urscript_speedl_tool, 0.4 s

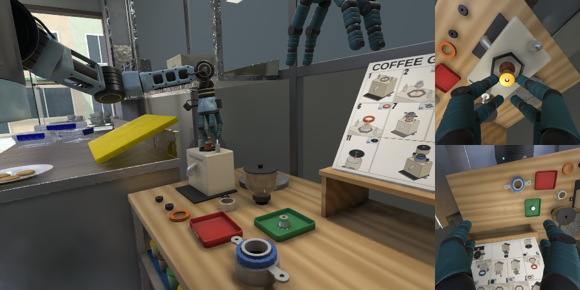R 175 -65 400, 0 100 0, -36 0 93, 112, tips 19 -66 131, 19 66 131, -19 66 131, -19 -66 131. L -25 123 858, 9 100 -2, 30 -1 95, 27, tips 19 21 131, 19 -22 131, -19 -14 129, -19 13 129. Base. Camera 324, -1 18 98, 100 6 0

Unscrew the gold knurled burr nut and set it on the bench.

speedl(in_tool([0.000, 0.000, 0.000, 0.00, 0.00, 0.00]), a=5) # right
rq_move(0) # right
set_thumb([0.000, 0.000, 0.000]) # right
set_index([0.000, 0.000, 0.000]) # right
set_middle([0.000, 0.000, 0.000]) # right
set_ring([0.000, 0.000, 0.000]) # right
speedl(in_tool([0.014, -0.033, -0.001, 0.19, 0.01, 2.11]), a=5) # left
rq_move(189) # left
set_thumb([0.000, 0.000, 0.000]) # left
set_index([0.000, 0.000, 0.000]) # left
set_middle([0.000, -0.006, 0.002]) # left
set_ring([0.000, 0.006, 0.002]) # left
set_base([0.000, 0.000, 0.000])
